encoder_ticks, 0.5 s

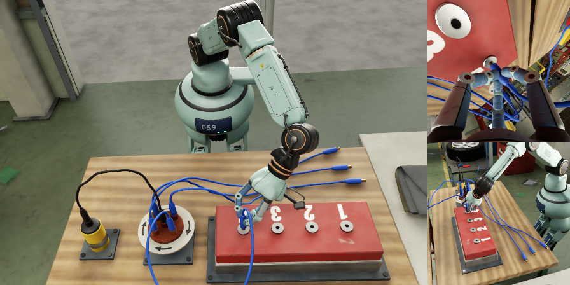R joints -24 41 76 -49 61 109, 621 112 149, 33 -53 -78, 40 -67 62, 8, tips 0 -7 143, 13 6 145, -13 6 145. Torso joints 285. Base. Camera 1177 102 960, -72 -7 -69, -3 100 -7
1774,2518,2907,1493,2741,3289,8,0,-7,143,13,6,145,-13,6,145,285,0,0,2048

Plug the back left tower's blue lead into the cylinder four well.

1774,2525,2903,1493,2740,3292,0,0,-3,140,-6,0,134,5,-1,134,285,0,0,2048
